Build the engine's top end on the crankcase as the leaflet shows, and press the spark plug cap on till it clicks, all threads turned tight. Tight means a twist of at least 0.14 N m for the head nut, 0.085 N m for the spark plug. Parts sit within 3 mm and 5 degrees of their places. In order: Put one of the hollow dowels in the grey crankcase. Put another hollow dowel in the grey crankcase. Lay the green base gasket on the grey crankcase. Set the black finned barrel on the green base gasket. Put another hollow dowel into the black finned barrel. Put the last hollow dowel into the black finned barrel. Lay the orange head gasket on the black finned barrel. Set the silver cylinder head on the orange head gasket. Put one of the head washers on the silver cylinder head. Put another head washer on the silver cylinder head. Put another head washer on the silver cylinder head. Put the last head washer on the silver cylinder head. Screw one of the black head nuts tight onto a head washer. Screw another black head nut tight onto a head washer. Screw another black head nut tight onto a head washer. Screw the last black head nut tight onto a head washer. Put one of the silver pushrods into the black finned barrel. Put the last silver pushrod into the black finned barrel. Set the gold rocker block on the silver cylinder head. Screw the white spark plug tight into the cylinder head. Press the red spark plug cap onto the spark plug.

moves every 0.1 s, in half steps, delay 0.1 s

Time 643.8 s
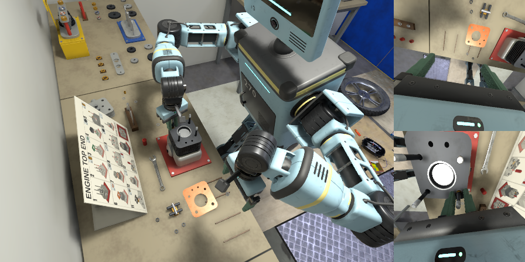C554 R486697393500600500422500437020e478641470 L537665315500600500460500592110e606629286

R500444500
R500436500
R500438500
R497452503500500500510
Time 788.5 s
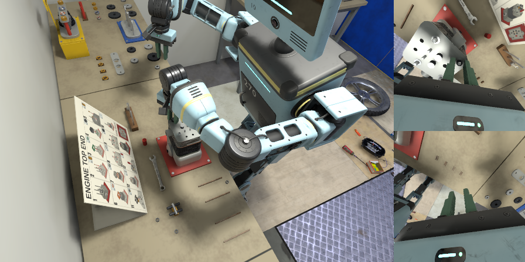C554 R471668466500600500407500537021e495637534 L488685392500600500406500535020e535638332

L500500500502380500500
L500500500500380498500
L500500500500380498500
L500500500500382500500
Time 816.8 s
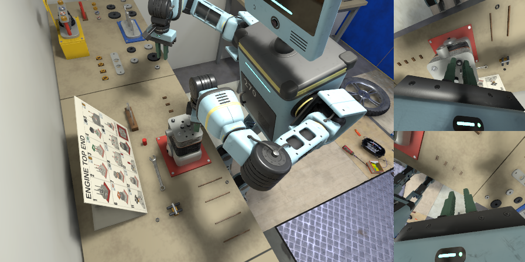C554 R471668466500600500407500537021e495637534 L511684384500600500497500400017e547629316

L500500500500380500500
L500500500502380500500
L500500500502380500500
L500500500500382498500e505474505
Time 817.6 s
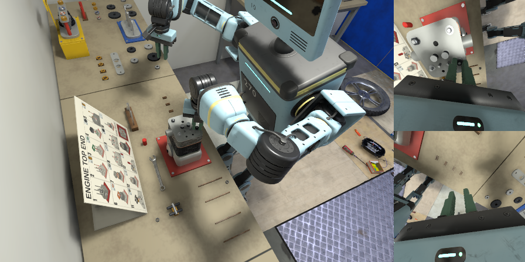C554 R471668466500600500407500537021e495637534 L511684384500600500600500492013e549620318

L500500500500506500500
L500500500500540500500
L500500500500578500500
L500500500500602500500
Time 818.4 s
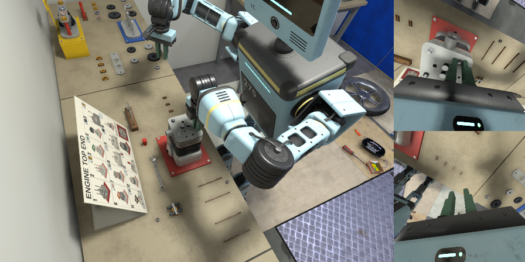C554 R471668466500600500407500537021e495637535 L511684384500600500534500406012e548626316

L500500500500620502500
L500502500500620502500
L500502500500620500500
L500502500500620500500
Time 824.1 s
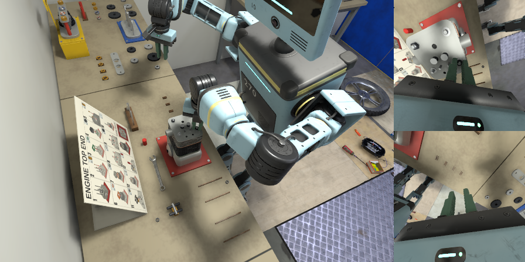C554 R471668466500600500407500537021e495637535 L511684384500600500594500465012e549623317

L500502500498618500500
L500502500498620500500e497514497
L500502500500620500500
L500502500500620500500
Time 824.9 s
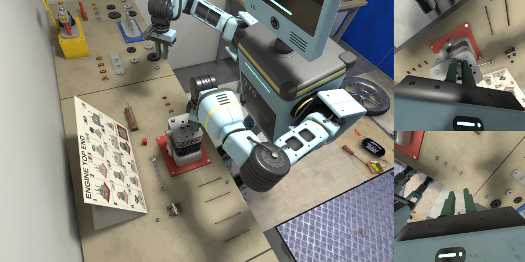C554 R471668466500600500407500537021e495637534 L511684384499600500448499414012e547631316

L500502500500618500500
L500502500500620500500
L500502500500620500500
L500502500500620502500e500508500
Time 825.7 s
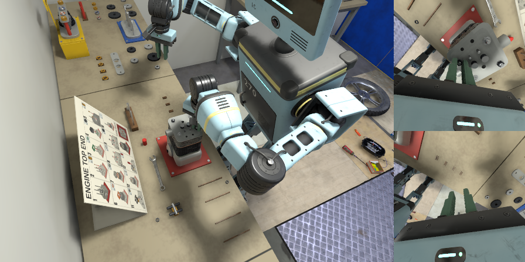C554 R471668466500600500407500537021e495637535 L511685384500600500427500568012e546637316

L500502500500618502500
L500502500498620500500e498506500
L500502500498620500500
L500502500500618500500
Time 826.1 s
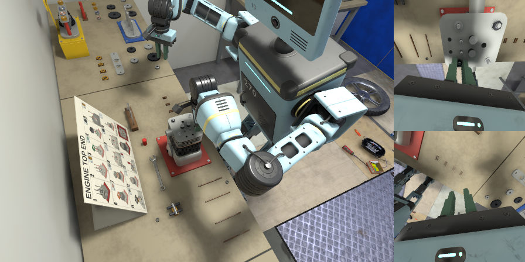C554 R471668466500600500407500537021e495637534 L511685384500600500507500600012e546639316

L500502498500590500500
L500502500500544500500
L500502500500512500500
hold
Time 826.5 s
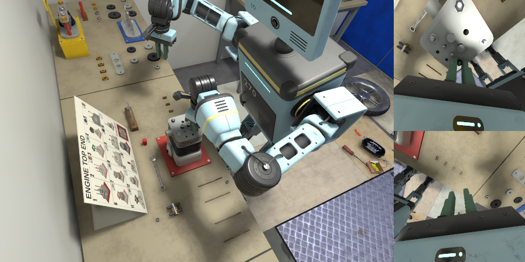C554 R471668466500600500407500537021e495637534 L511685384500600500556500583012e546640316

hold
L500502498500500500510
L500502498500500500505
hold
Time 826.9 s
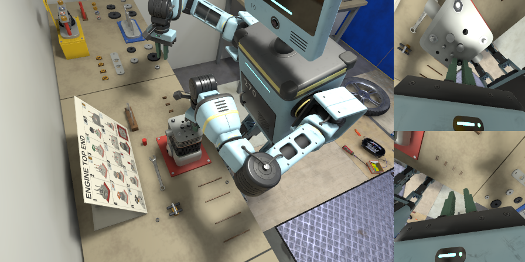C554 R471668466500600500407500537021e495637534 L511685384500600500556500583022e546640316

L500498500500498500500
L500498502500478500500
L500500502500440500500
L500500500500408500500e502488500
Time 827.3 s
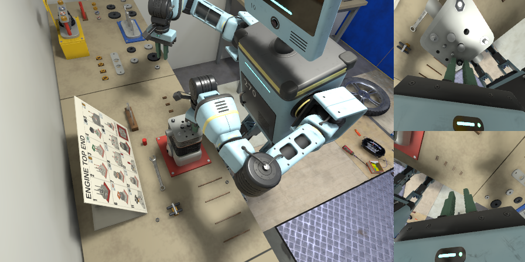C554 R471668466500600500407500537021e495637534 L511685384500600500546500589017e546640316

L500500500500392500500
L500500500500384500500
L500502500500380498500
L500500500502380500500e502484499
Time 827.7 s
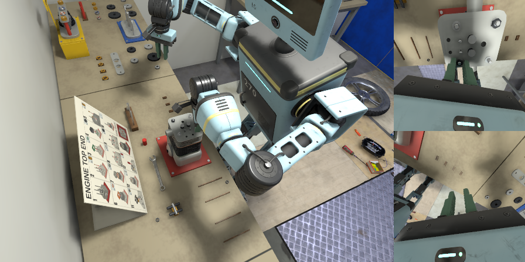C554 R471668466500600500407500537021e495636535 L511685384500600500478500597017e546638316

L500500500502380500500
L500500500500380500500
L500498500500380498500
L500500500502380499500
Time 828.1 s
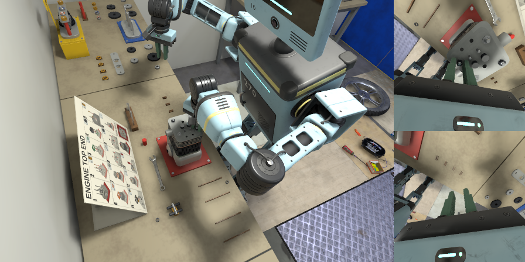C554 R471668466500600500407500537021e495637534 L511685384500600500406500534017e546635316

L500500500500380500500e504484499
L500500500500380500500
L500498500500380500500
L500502500500382498500e502484500
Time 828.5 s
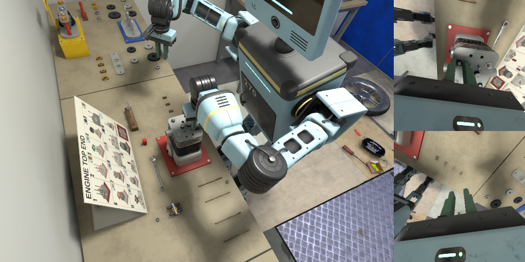C554 R471668466500600500407500537021e495636535 L511685384500600500415500448017e547632316

L500500500500382500500
L500500500500380500500
L500500500502380500500
L500500500500380500500
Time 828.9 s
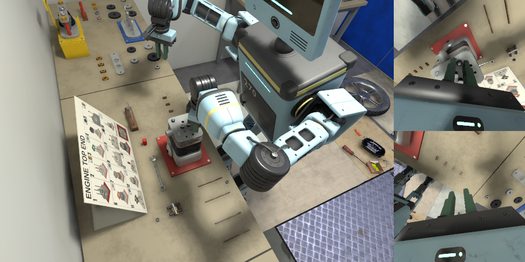C554 R471668466500600500407500537021e495637535 L511685384500600500486500401017e548629316

L500500500500380500500e503478503
L500500500500380500500
L500498500500382500500
L500500500502382499500
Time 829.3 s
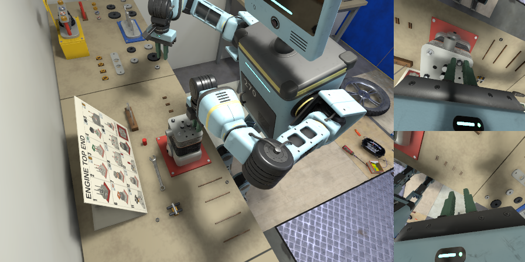C554 R471668466500600500407500537021e495637534 L511685384500600499568500427017e548625317

L500500500502382499500e505478503
L500500500500408500483
L500498502500454500500
hold
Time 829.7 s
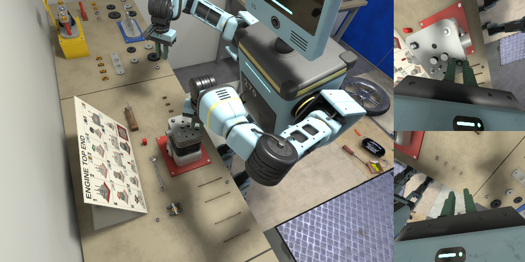C554 R471668466500600500407500537021e495636535 L511685384500600500600500491013e549621317

hold
L500502500500522500500
L500502500500560500500
L500502500500592500500
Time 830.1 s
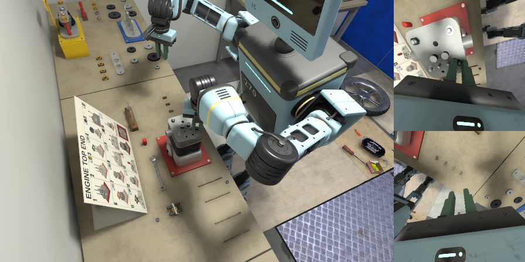C554 R471668466500600500407500537021e495636535 L511685384500600500599500487012e549622317

L500502500500610500500
L500502500500618502500
L500502500500620502500
L500502500500620502500e499514496
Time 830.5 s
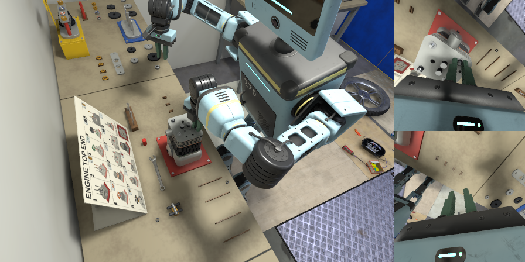C554 R471668466500600500407500537021e495636535 L511685384500600500555500416012e548627316

L500502500500620500500
L500502500500622500500
L500502500500622500500
L500502500500620502500
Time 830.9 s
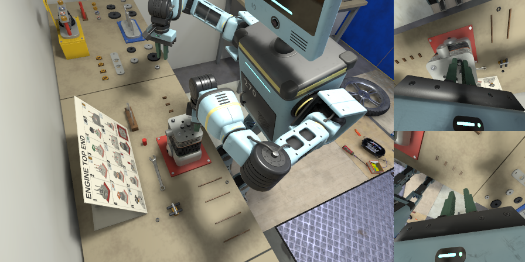C554 R471668466500600500407500537021e495637535 L511685384500600500469500405012e547631316

L500502500500618502500e498510500
L500502500500620500500
L500502500500620500500
L500502500500620502500
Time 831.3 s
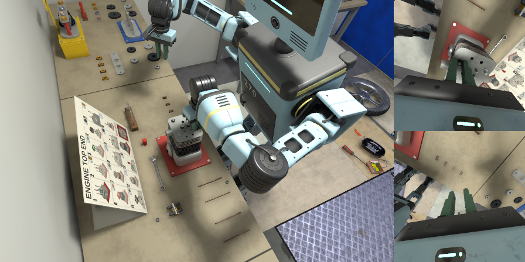C554 R471668466500600500407500537021e495637534 L511685384500600500407500464012e547634316

L500502500500620502500
L500502500500620502500e500508498
L500502500498620500500
L500502500498618500500
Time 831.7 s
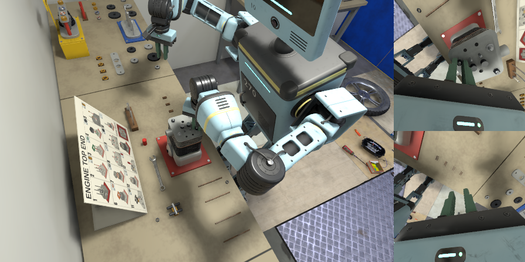C554 R471668466500600500407500537021e495637534 L511685384499600500414499550012e546636316

L500502500500618500500
L500502500500620500500
L500502500500620502500
L500502500500620502500e500506500
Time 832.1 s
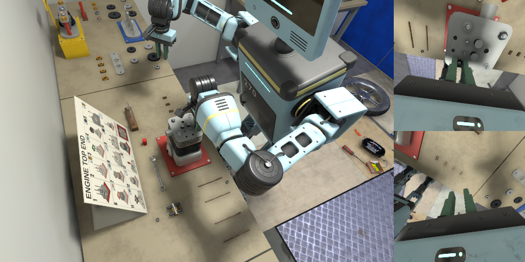C554 R471668466500600500407500537021e495637534 L511685384500600500484500599012e546639316

L500502500500618500500
L500502500500590500500
L500502500500546500500
hold
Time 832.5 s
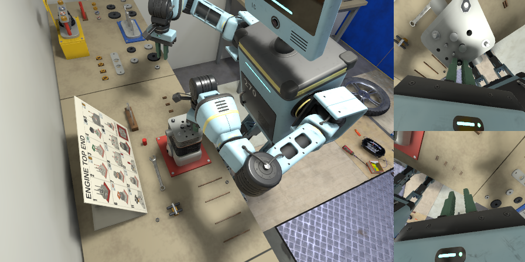C554 R471668466500600500407500537021e495637535 L511685384500600500554500584012e546640316

hold
hold
L500502500500498500510
L500502500500498500505
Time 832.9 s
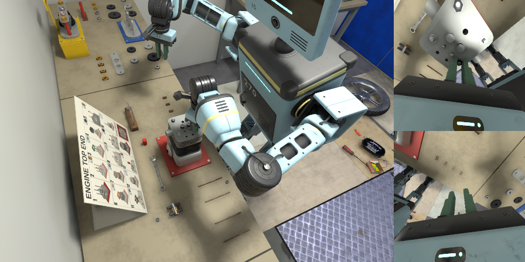C554 R471668466500600500407500537021e495637535 L511685384500600500556500583016e546640316

hold
hold
L500498500500480500500
L500500500500442500500
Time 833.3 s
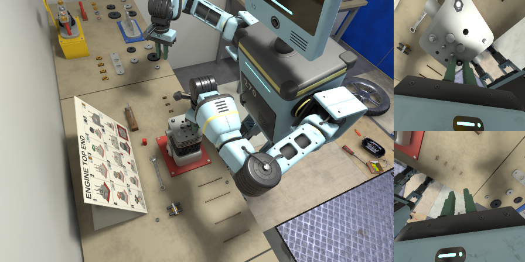C554 R471668466500600500407500537021e495637535 L511685384500600500551500586017e546640316

L500500500500410500500
L500500500500390500500e500488500
L500500500500384498500
L500500500500380498500
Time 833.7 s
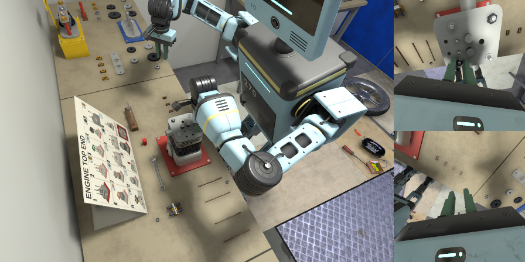C554 R471668466500600500407500537021e495637534 L511685384500600500478500598017e546638316

L500498500500380500500
L500500500500380500500e504484499
L500500500502380500500
L500500500502382500500
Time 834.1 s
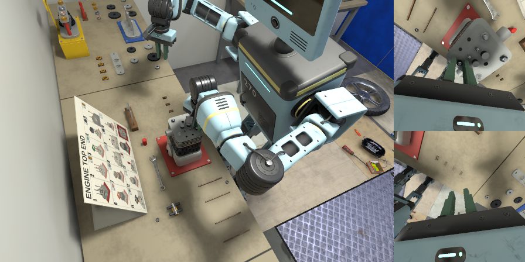C554 R471668466500600500407500537021e495636535 L511685384499600500410499544017e547635316

L500502500500382498500
L500500500500380500500e502484500
L500500500500380500500
L500500500500380500500
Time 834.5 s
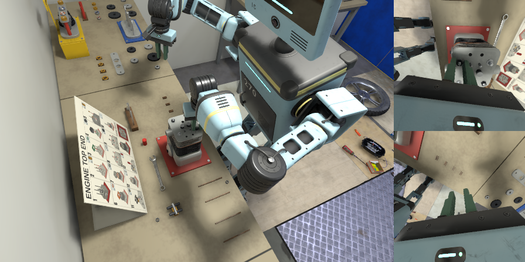C554 R471668466500600500407500537021e495636535 L511685384500600500409499459017e547633316

L500500500502380500500e502484500
L500500500502380500500
L500500500500380498500
L500498500500380498500
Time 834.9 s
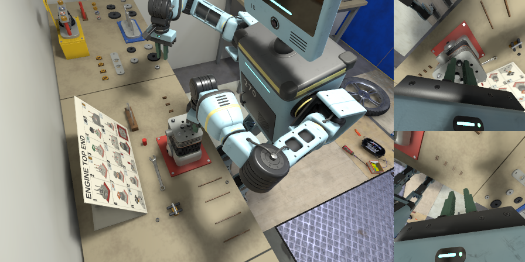C554 R471668466500600500407500537021e495637534 L511685384500600500465500406017e547631316

L500500500500382500500e503480503
L500500500500382500500
L500500500500380500500
L500500500500380500500
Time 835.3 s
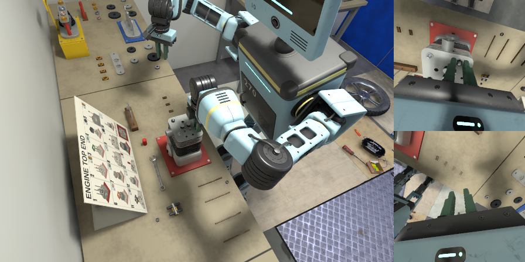C554 R471668466500600500407500537021e495637535 L511685384500600500560500420017e548627316

L500500500500382500500e503478505
L500500500502382500500
L500500500502408500483
L500500500500454498500
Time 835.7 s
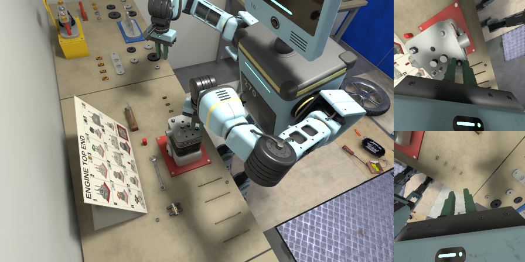C554 R471668466500600500407500537021e495637534 L511685384499600500599501488015e549623317

L500500500
L500500500500500500500
L500500500500522500500
L500500500500560500500
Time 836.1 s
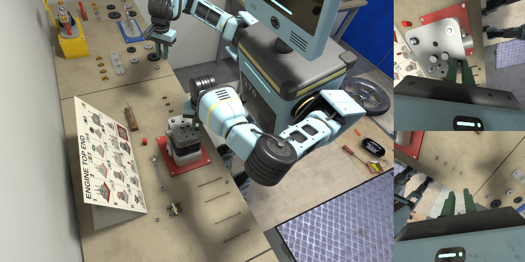C554 R471668466500600500407500537021e495637534 L511685384500600500599500487012e548623317

L500500500500592500500
L500500500500608502500e499512498
L500500500500616502500
L500500500500618500500
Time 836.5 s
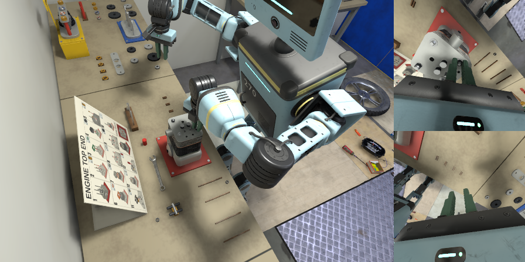C554 R471668466500600500407500537021e495636535 L511685384500600500563500422012e548626317

L500500500500620500500
L500500500500620502500
L500500500500620502500
L500500500500620500500e499510498
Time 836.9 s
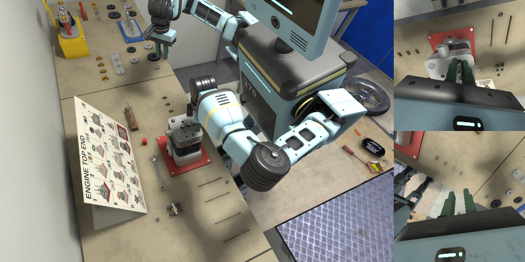C554 R471668466500600500407500537021e495637535 L511685384500600500490500400012e547629316

L500500500500618500500
L500500500500618500500
L500500500500620502500
L500500500500620502500
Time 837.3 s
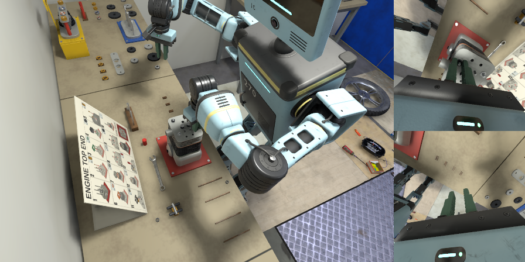C554 R471668466500600500407500537021e495637534 L511685384500600500417500444012e547632316

L500500500500620500500e498512501
L500500500500620500500
L500500500500620500500
L500500500500618502500e500508498
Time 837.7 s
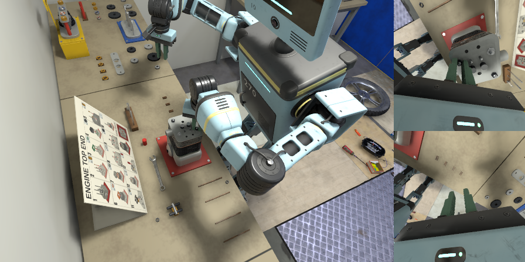C554 R471668466500600500407500537021e495637535 L511685384500600500408500540012e546636316

L500500500500620502500
L502500500498620500500
L502500500498602500500
L502500500500572500500
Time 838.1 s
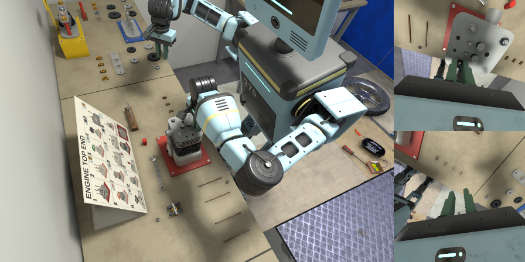C554 R471668466500600500407500537021e495637535 L511685384500600500468500595012e546638316

L500500500500480500500
hold
hold
L500500500500498500500
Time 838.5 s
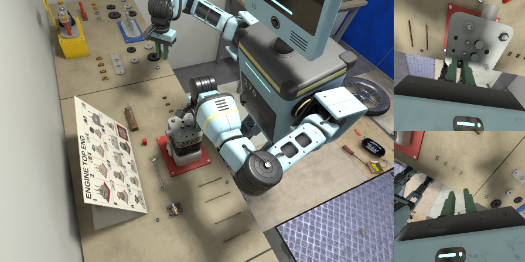C554 R471668466500600500407500537021e495637535 L511685384500600500460500592012e546639316

hold
L500500500500508500500
L500500500500534500500
L500500500500558500500
L500500500500566500500
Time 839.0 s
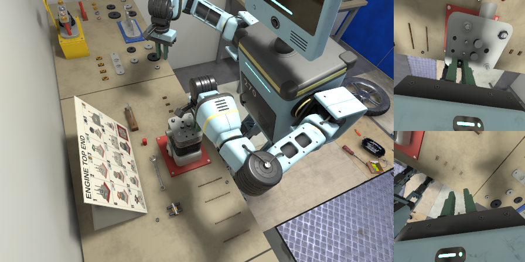C554 R471668466500600500407500537021e495637534 L511685384500600500475500597012e546639316

L500500500500558500500
L500500500500534500500
hold
hold
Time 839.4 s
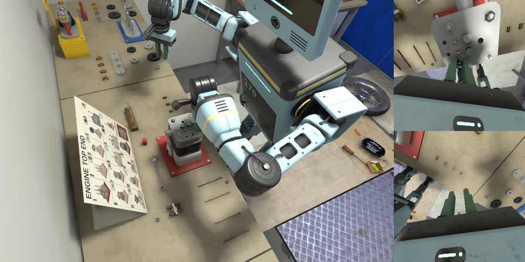C554 R471668466500600500407500537021e495637535 L511685384500600500507500600014e546640316

L500500500500502500510
L500500500500502500504
hold
hold
